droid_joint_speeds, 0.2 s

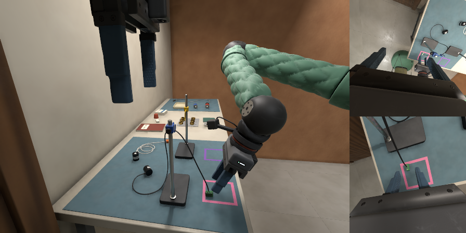R joints 114 42 -113 137 -109 78 -76, 601 -112 51, 43 -5 -90, -12 -99 0, 39. L joints 100 27 -68 95 102 -115 72, 738 44 328, 0 0 -100, 0 -100 0, 110. Torso joints 477. Base. Camera 662 279 357, 11 -95 -31, -99 -11 -3

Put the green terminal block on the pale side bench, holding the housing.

[-0.08, -0.12, 0.01, -0.08, 0.03, 0.16, 0.45, 0.71, 0.00, 0.00, 0.00, 0.00, 0.00, 0.00, 0.00, 0.00, 0.000, 0.000, 0.000, 0.00]
